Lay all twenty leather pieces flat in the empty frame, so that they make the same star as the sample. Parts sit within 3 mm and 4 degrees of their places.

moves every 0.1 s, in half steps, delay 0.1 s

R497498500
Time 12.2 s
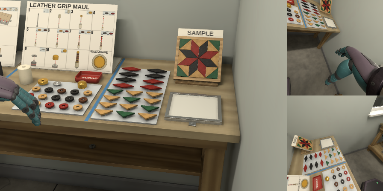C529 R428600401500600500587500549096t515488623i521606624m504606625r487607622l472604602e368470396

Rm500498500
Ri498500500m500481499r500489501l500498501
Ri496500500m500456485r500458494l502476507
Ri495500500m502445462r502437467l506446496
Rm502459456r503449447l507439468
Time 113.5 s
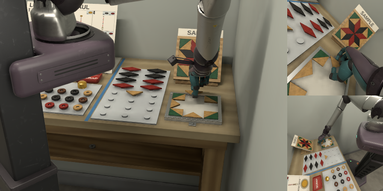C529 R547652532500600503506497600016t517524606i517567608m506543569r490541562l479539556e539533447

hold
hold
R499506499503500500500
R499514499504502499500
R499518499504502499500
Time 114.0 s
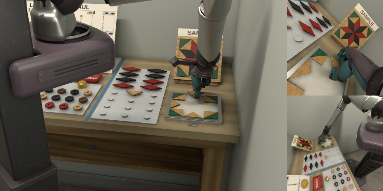C529 R548653532500600503506497600016t517524606i517567608m506543569r490541562l479539556e539535446

R499514499504502499500
R499508499
R497506500
Ri500499500
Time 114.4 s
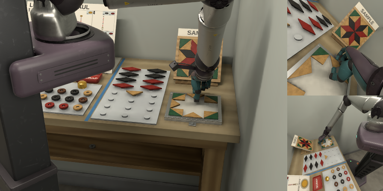C529 R548656532501600505507495600016t517524606i517567608m506543569r490541562l479539556e539539444

Rt500499500i500501500
Rt500496501i500503500
R499498499
Rt500499500i500504500m500500502r500500502l500500501
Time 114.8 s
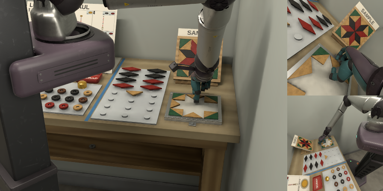C529 R548656532501600506507494600018t517523606i517568608m506543569r490541562l479539556e539540444

Rm500500503l500500502
R499500501m500500504r500500502
R500500506r500500502l500500502
hold
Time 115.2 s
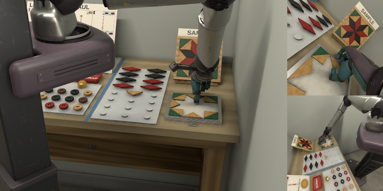C529 R548656532501600505507494600021t517522607i517572608m506543572r490541564l479539558e539540444

R500498506m500500501
Rr500499501
R499498501
hold
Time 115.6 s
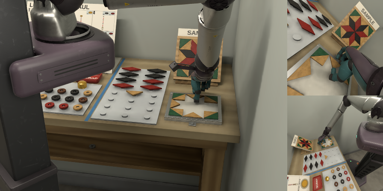C529 R548656533501600505507495600021t517522606i517572608m506543574r490541565l478539559e539540445

hold
R499484499
R494470497
R476464498
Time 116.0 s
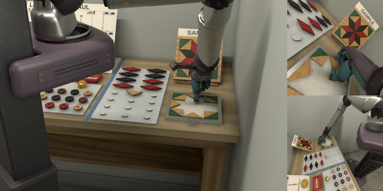C529 R548655533501600505507494600021t517522606i517572608m506543574r490540566l479539559e539540445

R453470503499498501500
R422480508
R401490512497498500500
R388496513497498500500
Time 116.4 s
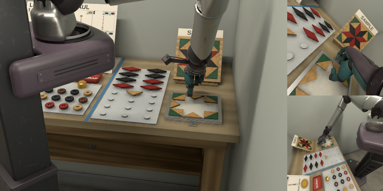C529 R540651534500600505506495600021t517522606i517572608m506543574r490540566l479539559e539533446

R381498515497496500500
R381498515497496500500
R379498513497496500500e494490564
R379500513496498501500e494496564
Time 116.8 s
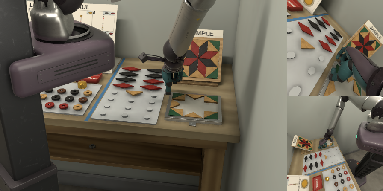C529 R520650537500600503504497600021t517522606i517572608m506543574r490540566l479539559e539530454

R382500513496498501500
R389500512497498500500
R399502511497496500500
R421502507
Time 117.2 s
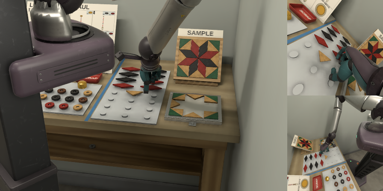C529 R501651539500600501503499600021t517522606i517572608m506543574r490540566l479539559e537530466

R443502504
R467500501
hold
hold
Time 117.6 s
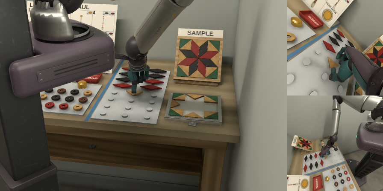C529 R491651540500600500502500600021t517522606i517572608m506543574r490540566l479539559e536532473

hold
hold
R500512500
R500522500499500499500
R499528499
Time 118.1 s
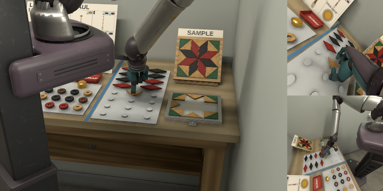C529 R491652540500600500502500600021t517522606i517572608m506543574r490540566l479539559e536532474

R499524499
R500516497
R500510497t500505500i500495500
hold
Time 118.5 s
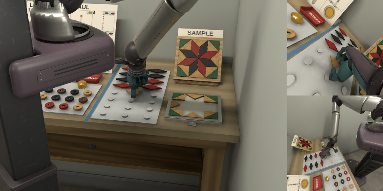C529 R491656540500600500502500600021t517522606i517572608m506543574r490540566l479539559e536536475

Ri500495500
Rt500498500i500499500
Rt500500499i500498499m500500499r500500499l500500499
Rm500500497r500500498l500500498
R499496499t500502499i500498499r500500497
R499486499m500500497l501500498
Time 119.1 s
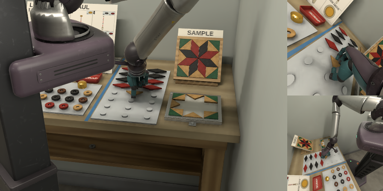C529 R491656540500600500502500600017t517524606i517568607m506543573r490540565l478539558e536537475

R503476497500502500500r500501498
R520468489500514500500m500500498e503476477
R544468480501530501500r500501499e508478459
R577476468501552501500e513488441
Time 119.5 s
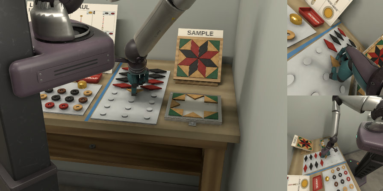C529 R492653540500600500504500600016t517525606i517568608m506543570r490541562l479539557e536534474

R601488458503568500500e514498434
R616496453501578499500e513508432
R621498450501580499500e508510439
R621498450499582499500e507506446
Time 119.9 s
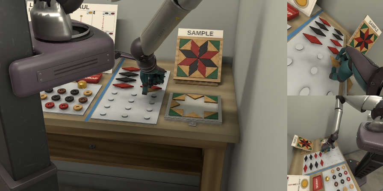C529 R507651534500600501538499592016t517525606i517568608m506543569r490541562l479539556e538533463

R621500450499582499500e505504456
R621500450500582497500
R621500450500582497500
R621498450500582497500e502504479
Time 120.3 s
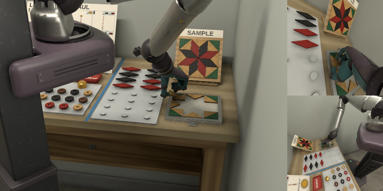C529 R528651526501600501577499564016t517525606i517568608m506543569r490541562l479539556e539534455

R620498452500580497500e502508482
R614502454500576497500e502516487
R601508458500568497500
R580510468499554499500
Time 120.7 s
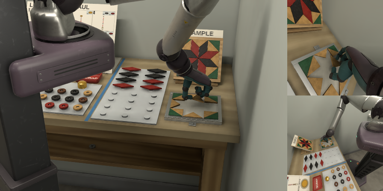C529 R549651518502600500598498522016t517525606i517568608m506543569r490541562l479539556e539535451

R556512477500538500500
R530508488500522500500
hold
hold
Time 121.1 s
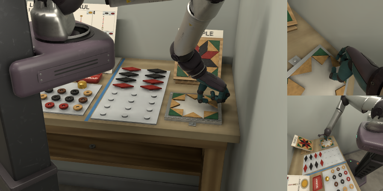C529 R560653513502600500600498496016t517525606i517568608m506543569r490541562l479539556e540538451

R499498499
hold
hold
R496506498499500496500
R494514500499500493500
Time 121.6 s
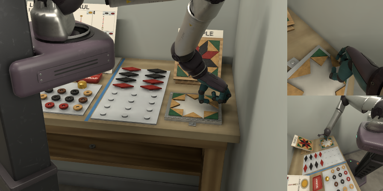C529 R561653513502600500600498494016t517525606i517568608m506543569r490541562l479539556e540538451

R494518500
R496516498502500496500
R499510499
R499506499l500500499
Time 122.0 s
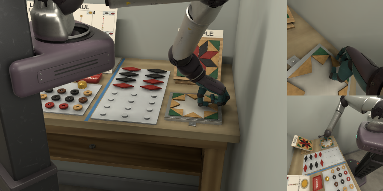C529 R560656513505600499600495494016t517525606i517568608m506543569r490541562l479539556e540540453

Rt500501500i500499500l500500499
Rt500499500i500501500l500500501
Rt500497501i500503500l500500501
Rt500497500
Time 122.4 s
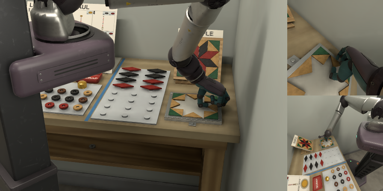C529 R561656513505600500600495494016t517525606i517569608m506543569r490541562l479539556e540541453

Ri500503500m500500502r500500502l500500501
Rm500500504l500500502
R501498499r500500502
R504498499m500500503r500500502
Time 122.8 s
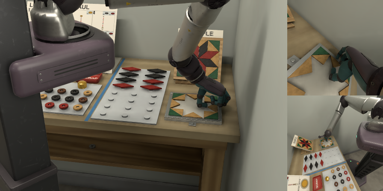C529 R561656513505600500600495494020t517522606i517572608m506543572r490541564l478539558e540541453

R506498497l501500501
R506500497
Rr500499501
hold
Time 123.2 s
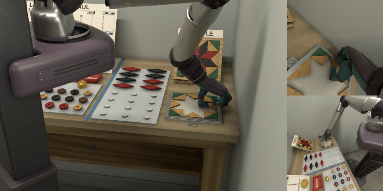C529 R562656513506600500600494494021t517522606i517572608m506543574r490541565l479539559e540541453

hold
R497484500t499500500e500490494
R493468501500498500500e499484493
R476462515500488500500
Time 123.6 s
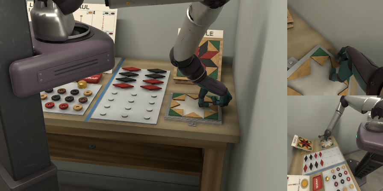C529 R562655513505600500600495494021t517522606i517572608m506543574r490540566l479539559e540541453

R454468530500478500500
R427480551499462501500
R407490567500450503500e498490538
R392498576500444503500e498500544
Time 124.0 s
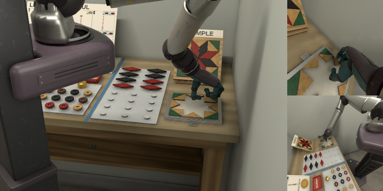C529 R553651519505600500599495509021t516522606i517572608m506543574r490540566l479539559e539537454

R388498580500440503500e496502548
R387500581500440503500e493508554
R387498581500440503500e490504559
R387498581500440503500e487502565
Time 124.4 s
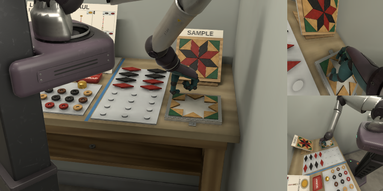C529 R535651533503600501590497543021t516522606i517572608m506543574r490540566l479539559e539537462

R388498580498440504500e484500568
R394500574497444503500e485498565
R404502567499450501500
R425502552500460503500
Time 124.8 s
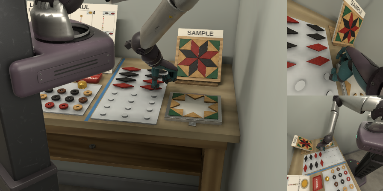C529 R516651546501600500571499571021t516522606i517572608m506543574r490540566l479539559e536537473

R447502537500472503500
R471500519501484501500
hold
hold
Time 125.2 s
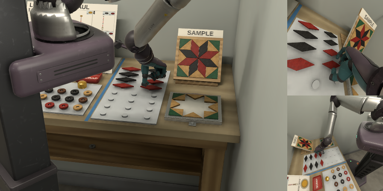C529 R508651553500600500559499581021t516522606i517572608m506543574r490540566l479539559e534537481

R499498499500500500500
hold
hold
hold
hold
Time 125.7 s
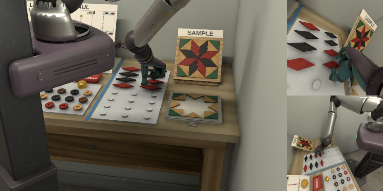C529 R507651553500600500558499581021t516522606i517572608m506543574r490540566l479539559e534537481

hold
R502500496
hold
hold
R499498496
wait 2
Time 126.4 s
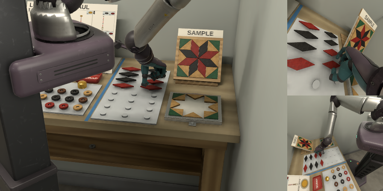C529 R508651552500600500558500581021t516522606i517572608m506543574r490540566l479539559e534537481

hold
R500510500
R500522500
R499528499
R499524499e501530499
